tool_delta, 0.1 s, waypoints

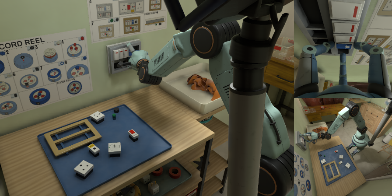R -59 424 1092, -31 0 95, 44 -88 15, 42, tips 0 -34 146, 29 24 146, -14 8 141. Base. Camera 663, 1 53 85, 100 -1 0

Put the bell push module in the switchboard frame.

R499500496500500500522t500493501i506498501m482511505 B500500500
